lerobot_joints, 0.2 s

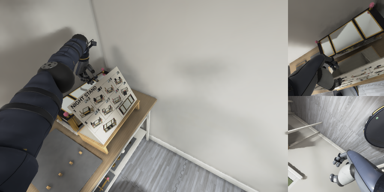R joints -48 51 -59 102 -74 -85 -44, 57 -383 138, 90 -44 4, -2 -13 -99, 30, tips 15 24 125, 24 69 125, 6 69 126, -10 40 66, -21 39 60. L joints 87 25 -87 7 81 -90 67, 659 450 376, -12 -51 -85, -3 -86 52, 30, tips 15 -24 124, 24 -69 125, 7 -69 125, -10 -40 66, -21 -39 60. Torso joints 924. Base. Head 13 44. Camera 130 19 840, 70 17 -69, 23 -97 0
{"right_j1.pos": -47.8, "right_j2.pos": 51.0, "right_j3.pos": -58.6, "right_j4.pos": 102.2, "right_j5.pos": -74.4, "right_j6.pos": -85.4, "right_j7.pos": -43.5, "right_grip.pos": 32, "right_thumb_x.pos": 14.8, "right_thumb_y.pos": 24.0, "right_thumb_z.pos": 124.6, "right_index_x.pos": 24.1, "right_index_y.pos": 69.4, "right_index_z.pos": 124.9, "right_middle_x.pos": 6.2, "right_middle_y.pos": 69.4, "right_middle_z.pos": 125.5, "right_ring_x.pos": -9.7, "right_ring_y.pos": 40.1, "right_ring_z.pos": 66.1, "right_little_x.pos": -21.1, "right_little_y.pos": 38.8, "right_little_z.pos": 59.6, "left_j1.pos": 87.3, "left_j2.pos": 24.8, "left_j3.pos": -87.4, "left_j4.pos": 6.6, "left_j5.pos": 80.8, "left_j6.pos": -90.4, "left_j7.pos": 66.7, "left_grip.pos": 31, "left_thumb_x.pos": 15.0, "left_thumb_y.pos": -24.3, "left_thumb_z.pos": 124.4, "left_index_x.pos": 24.2, "left_index_y.pos": -69.1, "left_index_z.pos": 124.9, "left_middle_x.pos": 6.6, "left_middle_y.pos": -68.9, "left_middle_z.pos": 125.5, "left_ring_x.pos": -9.8, "left_ring_y.pos": -40.0, "left_ring_z.pos": 65.8, "left_little_x.pos": -21.4, "left_little_y.pos": -38.9, "left_little_z.pos": 59.7, "t1.pos": 923.9, "forward.pos": 0.0, "left.pos": 0.0, "turn_left.pos": 0.0, "pan.pos": 13.5, "tilt.pos": 43.7}

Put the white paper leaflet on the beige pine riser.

{"right_j1.pos": -47.9, "right_j2.pos": 51.0, "right_j3.pos": -58.7, "right_j4.pos": 102.4, "right_j5.pos": -74.4, "right_j6.pos": -85.5, "right_j7.pos": -43.6, "right_grip.pos": 32, "right_thumb_x.pos": 14.7, "right_thumb_y.pos": 23.5, "right_thumb_z.pos": 124.4, "right_index_x.pos": 24.1, "right_index_y.pos": 69.4, "right_index_z.pos": 124.9, "right_middle_x.pos": 5.5, "right_middle_y.pos": 69.2, "right_middle_z.pos": 125.1, "right_ring_x.pos": -9.7, "right_ring_y.pos": 40.2, "right_ring_z.pos": 66.1, "right_little_x.pos": -20.9, "right_little_y.pos": 38.8, "right_little_z.pos": 59.6, "left_j1.pos": 87.8, "left_j2.pos": 29.2, "left_j3.pos": -87.5, "left_j4.pos": 15.7, "left_j5.pos": 81.0, "left_j6.pos": -91.8, "left_j7.pos": 71.2, "left_grip.pos": 31, "left_thumb_x.pos": 14.7, "left_thumb_y.pos": -23.6, "left_thumb_z.pos": 124.2, "left_index_x.pos": 24.2, "left_index_y.pos": -69.2, "left_index_z.pos": 124.8, "left_middle_x.pos": 6.6, "left_middle_y.pos": -69.0, "left_middle_z.pos": 125.5, "left_ring_x.pos": -9.8, "left_ring_y.pos": -40.0, "left_ring_z.pos": 65.7, "left_little_x.pos": -20.8, "left_little_y.pos": -38.9, "left_little_z.pos": 59.2, "t1.pos": 923.0, "forward.pos": 0.0, "left.pos": 0.0, "turn_left.pos": 0.0, "pan.pos": 13.4, "tilt.pos": 43.7}
